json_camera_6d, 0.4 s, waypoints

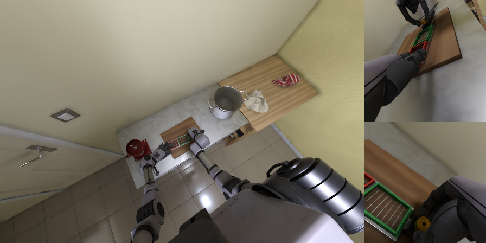R 70 116 979, 0 37 93, -46 -83 32, 23, tips 15 28 124, 22 65 125, 5 65 125, -12 43 56, -28 40 50. L -150 273 983, 8 24 97, -58 80 -15, 30, tips 55 -104 74, 30 -143 97, 5 -154 101, -20 -144 97, -44 -120 89. Base. Head -32 69. Camera 1006, 0 -36 -93
{"right": {"position": [0.070, 0.116, 0.979], "rotation": [-0.890, 0.424, -0.169, -0.456, -0.829, 0.324], "gripper": 0.023, "thumb": [0.015, 0.028, 0.124], "index": [0.022, 0.065, 0.125], "middle": [0.005, 0.065, 0.125], "ring": [-0.012, 0.043, 0.056], "little": [-0.028, 0.040, 0.050]}, "left": {"position": [-0.150, 0.273, 0.983], "rotation": [0.809, 0.552, -0.200, -0.582, 0.800, -0.147], "gripper": 0.030, "thumb": [0.055, -0.104, 0.074], "index": [0.030, -0.143, 0.097], "middle": [0.005, -0.154, 0.101], "ring": [-0.020, -0.144, 0.097], "little": [-0.044, -0.120, 0.089]}, "base": [0.000, 0.000, 0.000], "head": [-0.557, 1.201]}

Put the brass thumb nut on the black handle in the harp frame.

{"right": {"position": [0.070, 0.116, 0.979], "rotation": [-0.438, 0.839, -0.324, -0.899, -0.408, 0.158], "gripper": 0.030, "thumb": [0.015, 0.023, 0.124], "index": [0.022, 0.069, 0.125], "middle": [0.005, 0.070, 0.125], "ring": [-0.012, 0.041, 0.063], "little": [-0.027, 0.038, 0.058]}, "left": {"position": [-0.152, 0.282, 0.988], "rotation": [0.822, 0.532, -0.204, -0.567, 0.798, -0.204], "gripper": 0.014, "thumb": [0.055, -0.104, 0.074], "index": [0.030, -0.144, 0.096], "middle": [0.005, -0.128, 0.122], "ring": [-0.021, -0.144, 0.097], "little": [-0.044, -0.122, 0.085]}, "base": [0.000, 0.000, 0.000], "head": [-0.556, 1.201]}
